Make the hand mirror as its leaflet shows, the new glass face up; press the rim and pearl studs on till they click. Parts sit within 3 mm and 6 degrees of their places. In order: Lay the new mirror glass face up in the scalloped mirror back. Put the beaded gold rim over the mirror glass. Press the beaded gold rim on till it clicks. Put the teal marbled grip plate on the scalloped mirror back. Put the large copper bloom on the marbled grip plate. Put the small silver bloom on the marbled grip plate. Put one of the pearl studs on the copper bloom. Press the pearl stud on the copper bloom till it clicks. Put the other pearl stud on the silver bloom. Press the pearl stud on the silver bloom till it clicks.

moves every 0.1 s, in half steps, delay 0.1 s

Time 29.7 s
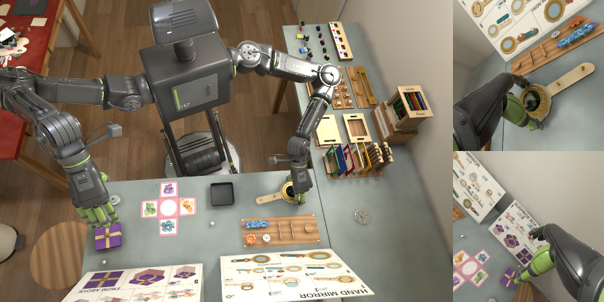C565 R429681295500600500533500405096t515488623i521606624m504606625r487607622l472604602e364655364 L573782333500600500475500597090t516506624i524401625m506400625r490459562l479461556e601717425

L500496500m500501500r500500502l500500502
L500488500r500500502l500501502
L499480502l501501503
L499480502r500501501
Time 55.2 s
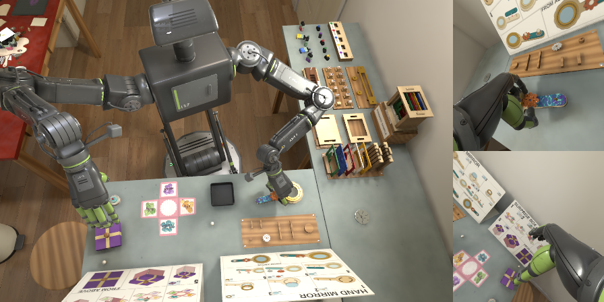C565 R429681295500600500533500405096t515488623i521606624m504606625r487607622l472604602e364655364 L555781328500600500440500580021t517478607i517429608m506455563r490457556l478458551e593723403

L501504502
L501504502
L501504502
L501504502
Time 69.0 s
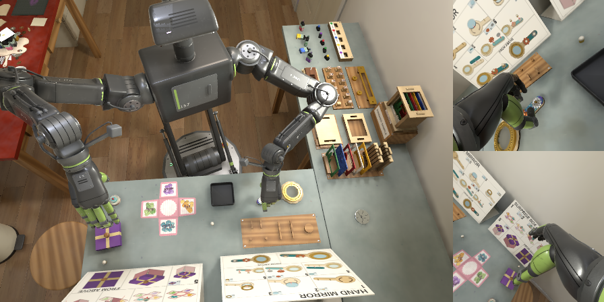C565 R429681295500600500533500405096t515488623i521606624m504606625r487607622l472604602e363654364 L541776323500600500501500600022t517479606i517427607m506457574r490460566l478461559e595719404

hold
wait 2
Lt500500501i500499502
Lt501505509i500493511m499499512
Lt501516516i501480517m498488533
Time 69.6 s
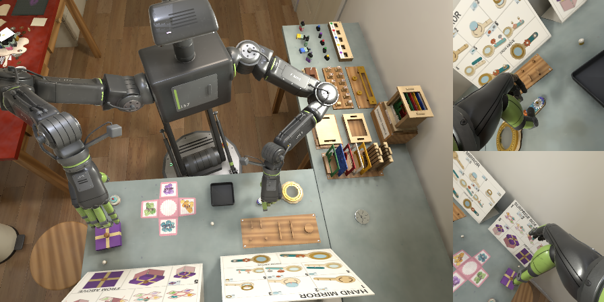C565 R429681295500600500533500405096t515488623i521606624m504606625r487607622l472604602e363654364 L541775323500600500501500600023t517479607i516426609m506457575r490460566l478461559e595719404

Lt499527515i505473513m499458546
Lt501526508i507478505m501445537
Lt499516501m502452516
Lt498507499i503496499m502473502
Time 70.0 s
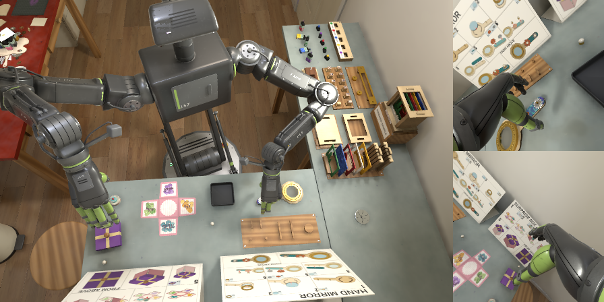C565 R429681295500600500533500405096t515488623i521606624m504606625r487607622l472604602e363655364 L541775323500600500501500600095t518509624i523395625m506404626r490460566l478461559e595719404

hold
hold
hold
L490490497500498500500t500490501i500515501m500511500
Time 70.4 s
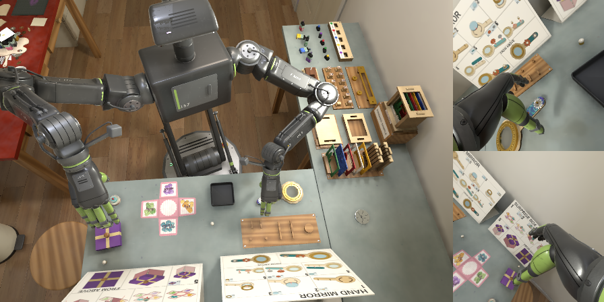C565 R429681295500600500533500405096t515488623i521606624m504606625r487607622l472604602e363655364 L541775323500600500501500600096t515512623i524394624m507394625r490460566l478461559e595719404

L477482492500496500500t500489501i500516501m500512500e489492472
L455472481498494499500t500486501i500513501m500512500e478492452
L435466473499490498500t500488500i500512500m500512500e463494431
L416470468501488498500t500488500i500512500m500512500
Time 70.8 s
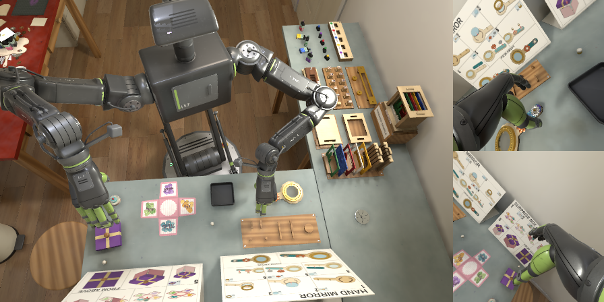C565 R429681295500600500533500405096t515488623i521606624m504606625r487607622l472604602e364655364 L534771320500600500497500600075t515498625i524411626m507407625r490460566l478461559e592718398

L404480465500486500500t500488500i500511500m500512500
L399488461500486500500t500489500i500512500m500512500
L399494461500486500500t500490500i500511500m500512500
L403500462498486499500t500491500i500506500m500511500e409504426
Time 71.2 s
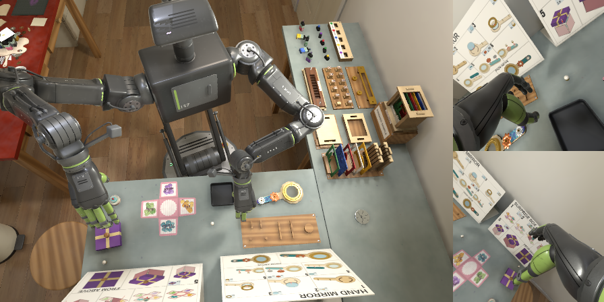C565 R429681295500600500533500405096t515488623i521606624m504606625r487607622l472604602e364655364 L513767311500600501487499599044t515484625i524427626m506423625r490460566l478461559e578719380

L408506466498488499500t500492500i500504500m500505500
L425516473498490499500t500497500m500504500
L441526479498490499500t500500499m500501500
L466534488498492499500t500496499i500503499m500504499r500500499l501500499
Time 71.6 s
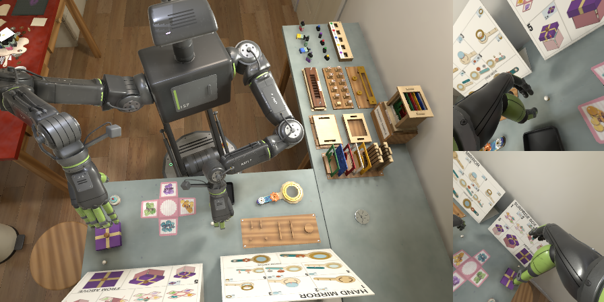C565 R429681295500600500533500405096t515488623i521606624m504606625r487607622l472604602e364654364 L495770304500600500478500598029t515476625i524432626m506431625r490460566l478461559e560721366

L485536496499496502500t500498500i500499500m500501500r500500501l501500500
L498528499499498502500i500499500
L501518502r500500501l500500501
L501508502
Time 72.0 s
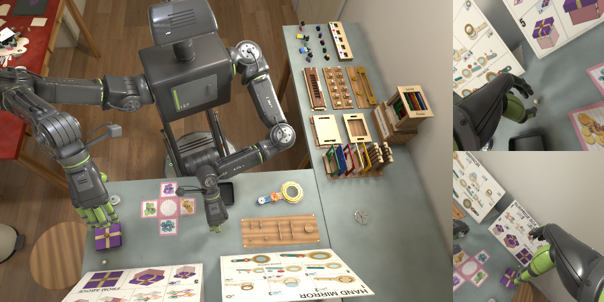C565 R429681295500600500533500405096t515488623i521606624m504606625r487607622l472604602e364654364 L492777302500600500475500597027t515474624i524432625m506433625r490460566l479461559e553726365

hold
hold
hold
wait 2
L502502499
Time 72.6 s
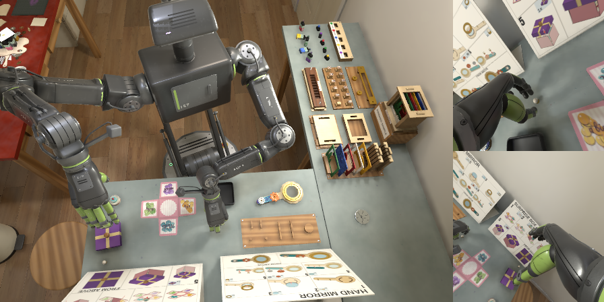C565 R429681295500600500533500405096t515488623i521606624m504606625r487607622l472604602e364654364 L491778302500600500475500597027t515474624i524432625m506433625r490460566l479461560e553726365

L503506497
L502508499
L502506501
L502506501e497496497
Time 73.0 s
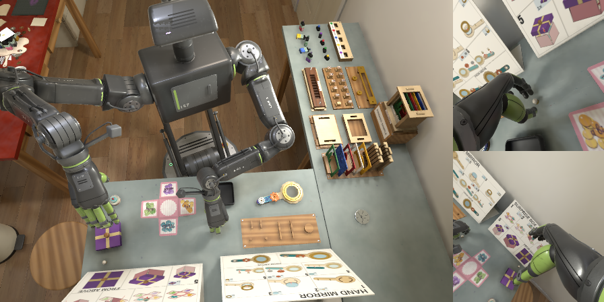C565 R429681295500600500533500405096t515488623i521606624m504606625r487607622l472604602e364654364 L492780302500600500475500597027t515474624i524432625m506433625r490460566l479461560e553727365

L501508502
L501508502
L501508502
L502506501
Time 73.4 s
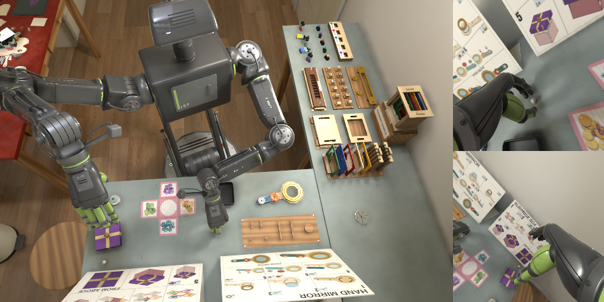C565 R429681295500600500533500405096t515488623i521606624m504606625r487607622l472604602e364654364 L492782302500600500475500597027t515474624i524432625m506433625r490460566l479461560e553727365

L499506502
L499504502
L501504502
L501506502
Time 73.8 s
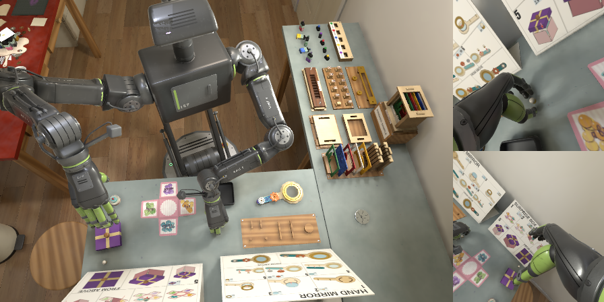C565 R429681295500600500533500405096t515488623i521606624m504606625r487607622l472604602e364654364 L492783301500600500475500597027t515475624i524432625m506433625r490460566l479461560e552728365

L501498502
hold
hold
hold
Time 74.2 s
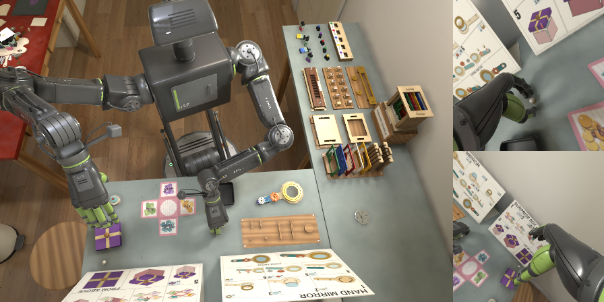C565 R429681295500600500533500405096t515488623i521606624m504606625r487607622l472604602e364654364 L492783301500600500475500597027t515475624i524432625m506433625r490460566l479461560e552728365

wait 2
L501496504t500496500i500503500m500504500
Lt500495500i500505500m500505500
L501496504t500495500i500505500m500505500
Lt500496500i500505500m500505500
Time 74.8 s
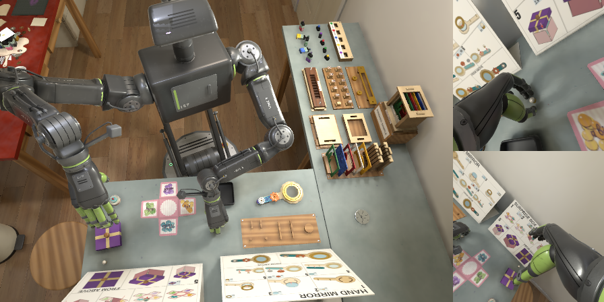C565 R429681295500600500533500405096t515488623i521606624m504606625r487607622l472604602e364654364 L492783302500600500475500597021t515471624i524435625m506436625r490460566l479461560e552728365

Lt500496500i500505500m500505500
Lt500496500i500505500m500505500
Lt500496500i500505500m500506500
Lt499500500i500502500m500506500
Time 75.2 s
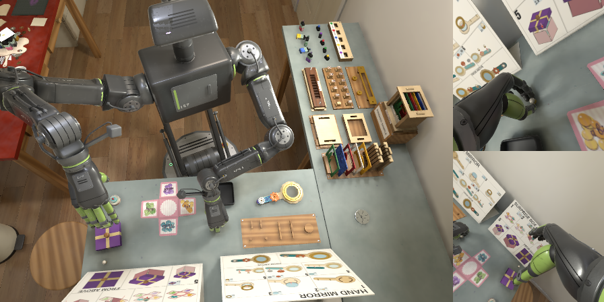C565 R429681295500600500533500405096t515488623i521606624m504606625r487607622l472604602e364654364 L492783302500600500475500597011t515467625i524441626m506442626r490460566l479461560e553728365

Li500500499m500506500
Lt500495499i499504499m500501499r500500499
Lt502488496i499506498m499502497r500500497l500500498
Lt502487496i499507498m499503497l501500497
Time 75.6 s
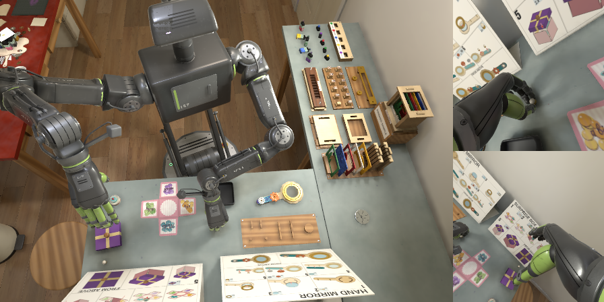C565 R429681295500600500533500405096t515488623i521606624m504606625r487607622l472604602e364654364 L492783302500600500475500597006t515466625i524442626m506448625r490460566l479461560e553728365

Lr500500497
Li498509497r500500497l501499497
L501496502i498510497m500500501r500500497
L501484502r500500497l500500498
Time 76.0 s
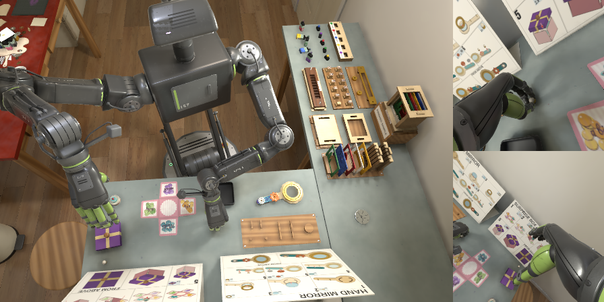C565 R429681295500600500533500405096t515488623i521606624m504606625r487607622l472604602e364654364 L492783302500600500475500597002t514463624i524442626m506450623r490460563l479461556e553728365

L503466503t502490497r500500497l500500498
L513446506t503489497i497510496l500500498
L528436512i497511496m500501500r500499497l500499498
L556444524t503489497l500499498
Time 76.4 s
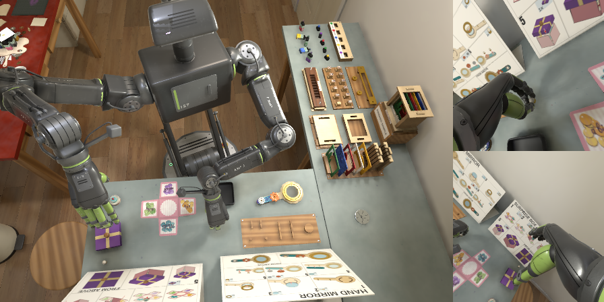C565 R429681295500600500533500405096t515488623i521606624m504606625r487607622l472604602e364654364 L493777302500600500475500597002t513463624i525442626m506450624r490460559l479460553e554725365

L582458533t503488496e576476534
L599476540t504486495i497512495m500501499r500499499l500499499e588480550
L603488541i497513495e585488559
L603494541r499499499e579490566
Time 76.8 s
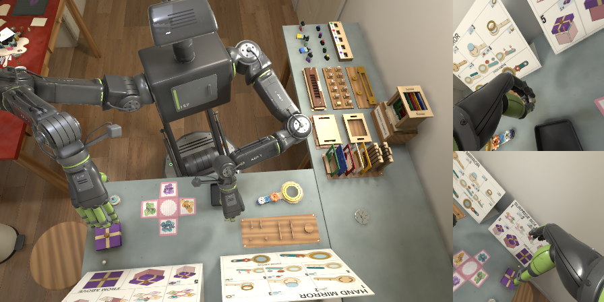C565 R429681295500600500533500405096t515488623i521606624m504606625r487607622l472604602e364654364 L509767308500600500475500597001t513463624i524442626m506450624r490459557l478459551e570720372

L602496543r499499499e575488573
L602496543502498501500e571490580
L603498541e565488585
L601496541e559484587
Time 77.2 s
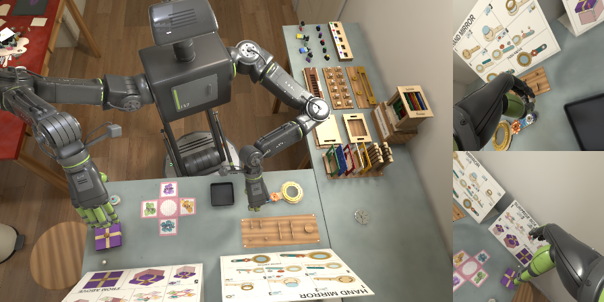C565 R429681295500600500533500405096t515488623i521606624m504606625r487607622l472604602e363655364 L531767317500600500474500597001t513463624i524442626m506450623r490458556l478458551e586718389

L593496539e548482582
L578508532i497514495m500500501r500499500
L561524526
L535534516
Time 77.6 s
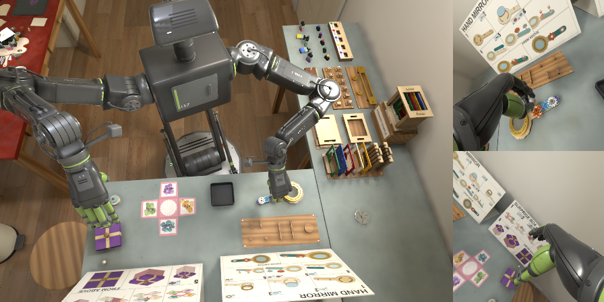C565 R429681295500600500533500405096t515488623i521606624m504606625r487607622l472604602e363655364 L551767325500600500474500597001t513462624i524442626m506450624r490458556l478458551e597715406

L515538506
L503530503
L499518502
L499506502
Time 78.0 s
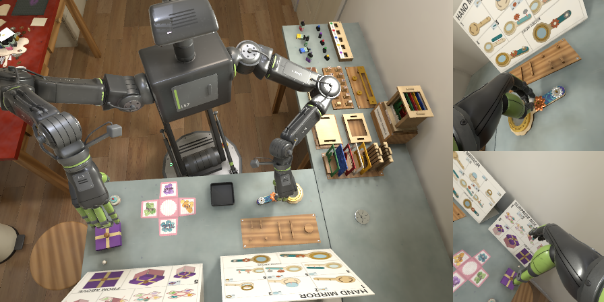C565 R429681295500600500533500405096t515488623i521606624m504606625r487607622l472604602e364655364 L556775327500600501474499597001t513462624i524442626m505450624r490457556l478458551e598718411

L499500502
hold
Lt505487496i497515494
hold
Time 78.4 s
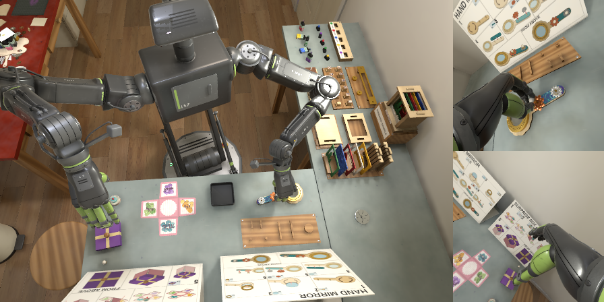C565 R429681295500600500533500405096t515488623i521606624m504606625r487607622l472604602e364655364 L556776327500600501474500597001t513462624i524442626m505450624r490457556l478458551e597718411

hold
hold
L497500503
L495502505
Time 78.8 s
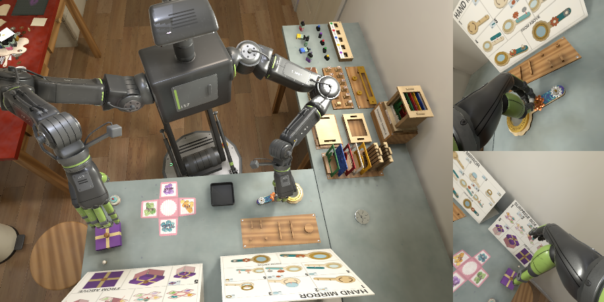C565 R429681295500600500533500405096t515488623i521606624m504606625r487607622l472604602e364655364 L556776327500600501474499597001t513463624i525443626m506450624r490457556l478458551e597718411

hold
Lt506486495m501499500
hold
hold
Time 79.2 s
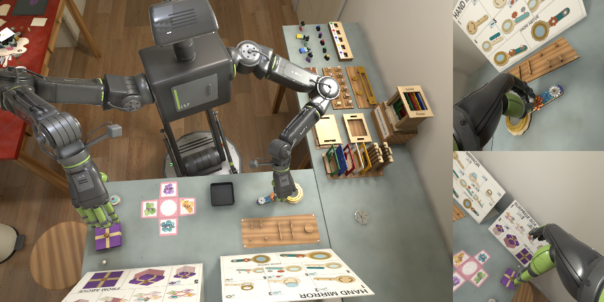C565 R429681295500600500533500405096t515488623i521606624m504606625r487607622l472604602e364655364 L555777328500600501474499597001t514463624i525443626m506450624r490457556l478458551e597719411

hold
L501500502
hold
L501502502
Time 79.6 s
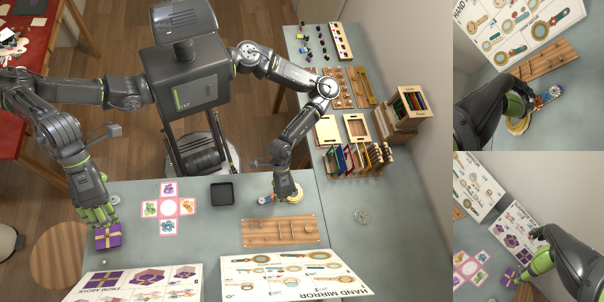C565 R429681295500600500533500405096t515488623i521606624m504606625r487607622l472604602e364655364 L555777328500600501474499597002t514463624i525443626m506450624r490457556l478458551e597719411

hold
L499504502
L499504502
L499506502
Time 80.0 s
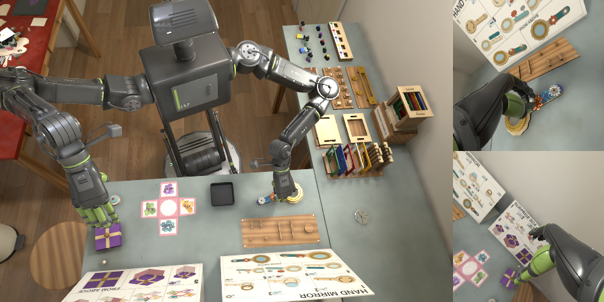C565 R429681295500600500533500405096t515488623i521606624m504606625r487607622l472604602e364655364 L555778328500600501474499597002t514463624i525443626m506450624r490457556l478458551e597719411

L499506502
L499506502
hold
hold
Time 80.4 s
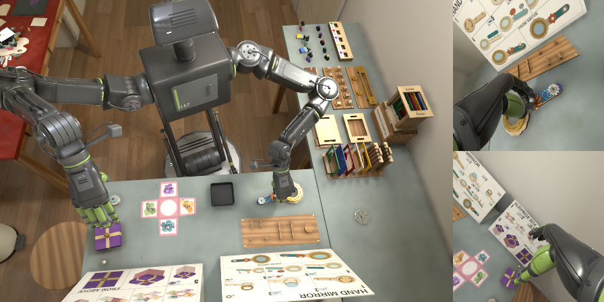C565 R429681295500600500533500405096t515488623i521606624m504606625r487607622l472604602e364655364 L555779327500600501474499597002t514463624i525443626m506450624r490457556l478458551e597720411

hold
Lt503493498i498507497
Lt500501500i500501500
Lt500502500i500498500m500498500
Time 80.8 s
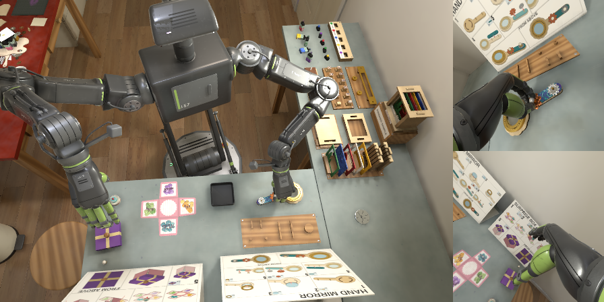C565 R429681295500600500533500405096t515488623i521606624m504606625r487607622l472604602e364655364 L555779328500600501474500597002t514463624i525442626m506450624r490457556l478458551e597720411

Lt500504500i500496500m500495500
Lt501508500i500493499m500486501r500501502l500501501
Li499494499m500485501r500500504l500500503
Lt501503500i499497500m500491501r500501504l500501503
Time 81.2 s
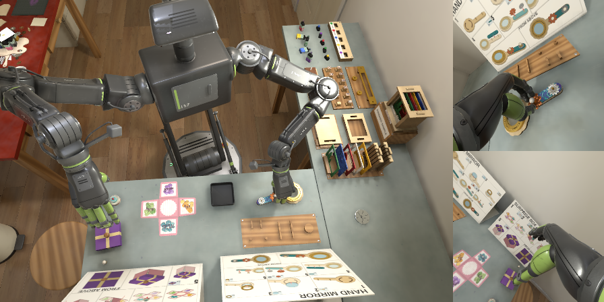C565 R429681295500600500533500405096t515488623i521606624m504606625r487607622l472604602e364655364 L555779327500600501474499597016t514469624i525437626m506441625r490458557l478459552e597720411

Li499500500m500498500r500503504l501503504
Li499501500m500501500r500502504l501502504
Lr500501505l501501503
L499492502r500499503
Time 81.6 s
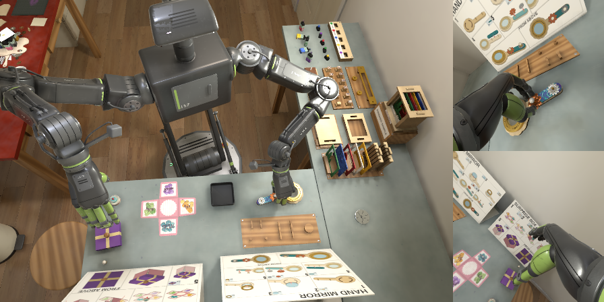C565 R429681295500600500533500405096t515488623i521606624m504606625r487607622l472604602e364655364 L555779327500600501474499597020t515471624i524435625m506436625r490460563l479461557e597720411

L499484502r500500502l500500502
L502478499r500500501
L502476492
L502482486
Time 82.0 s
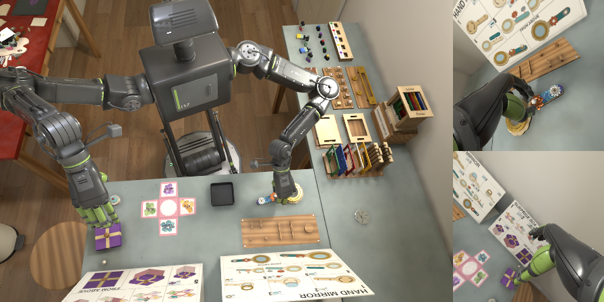C565 R429681295500600500533500405096t515488623i521606624m504606625r487607622l472604602e364655364 L555776327500600501474500597020t515471624i524435625m506436625r490460566l478461559e597719411

L502488484
L504496485e499492489
L503500490
L501506496
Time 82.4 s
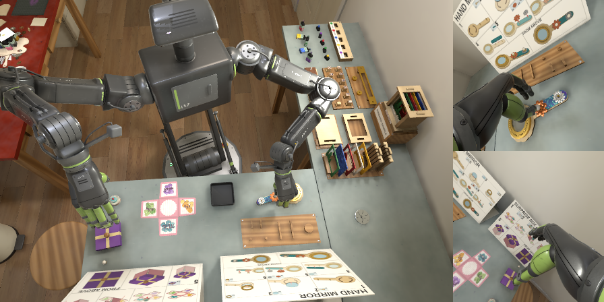C565 R429681295500600500533500405096t515488623i521606624m504606625r487607622l472604602e364655364 L556775323500600501474499597020t515471624i524435625m506436625r490460566l478461559e597718408

L500512500
L499516502
L501518504
L501522502
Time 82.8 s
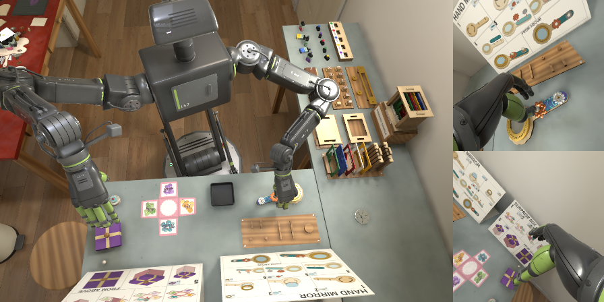C565 R429681296500600500533500405096t515488623i521606624m504606625r487607622l472604602e364655364 L556776323500600500474500597021t514471624i524435625m506436625r490460566l478461559e596718408

Lt501499501
Lt502499501
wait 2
Lt503499500
L503516505
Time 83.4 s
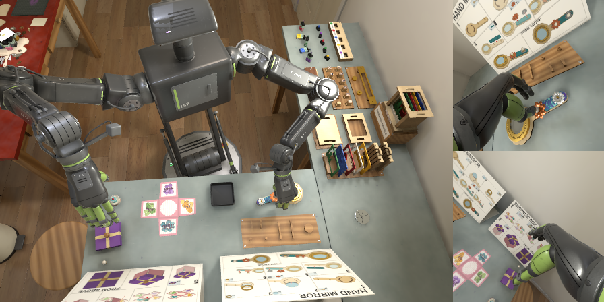C565 R429681296500600500533500405096t515488623i521606624m504606625r487607622l472604602e364655364 L556776323500600500474499597021t513471624i524435625m506436625r490460566l478461559e596718407

L503504505t504498500
L503488503t504499501
L502472501
L499464502t500501500
L499472504t498501500
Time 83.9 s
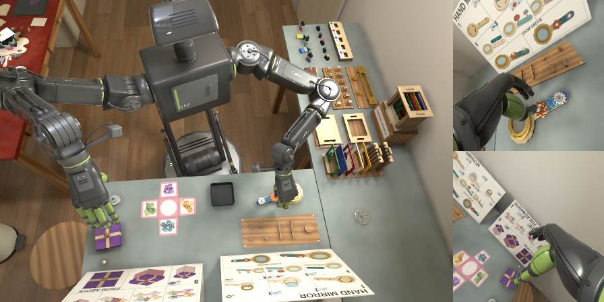C565 R429681295500600500533500405096t515488623i521606624m504606625r487607622l472604602e364655364 L556773323500600501474499597019t517470625i524435625m506436625r490460566l478461559e597717408

L499484502
L501492502
hold
hold
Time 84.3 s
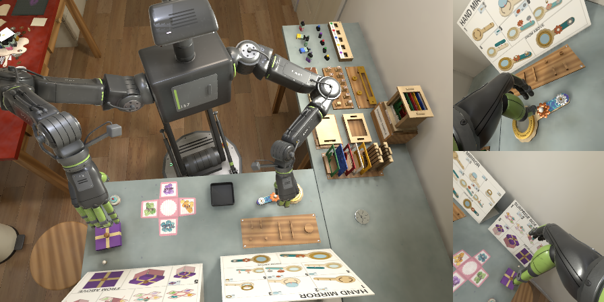C565 R429681295500600500533500405096t515488623i521606624m504606625r487607622l472604602e364655364 L556770323500600501474499597020t515471625i524435625m506436625r490460566l478461559e597716408

L499498502
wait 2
Rr500499500
Ri501500500m501500500r500482501l500495503
Ri502500500r501452490l503467506
Ri502500500m502500500r502438461l507440489
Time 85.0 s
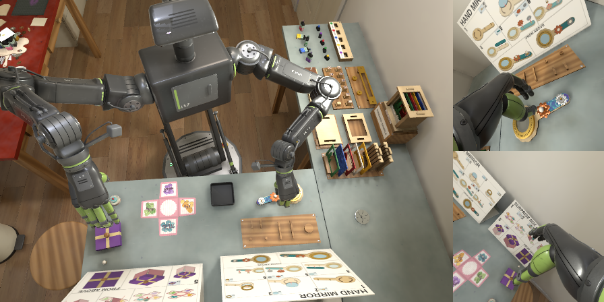C565 R429681295500600500533500405096t515488623i521606624m504606625r487602622l472603603e364655364 L556770323500600501474500597020t515471625i524435625m506436625r490460566l478461559e597716408

Rr502457450l507443460
Rl502472455
Rr501498481
Rl500502489
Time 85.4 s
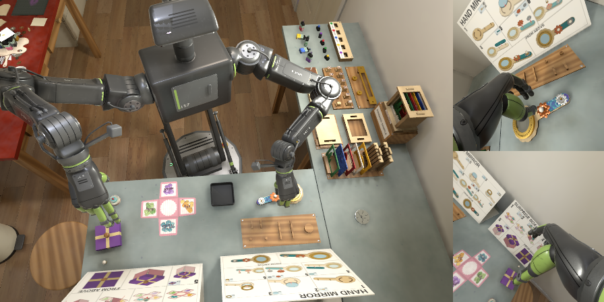C565 R429681295500600500533500405096t515488623i523606624m506606625r490540575l478537571e364655364 L556770323500600501474500597020t515471625i524435625m506436625r490460566l478461559e597716408

Rt500504501i500494501m500495500r500500495
R498510501500506500500t500512501i500485501m500488500 L509490505
R494524498500512500500t500512501i501486501m500488500 L521478508500498500500
R489544495500522500500t500513500i501489500m500488500 L538462513498494499500
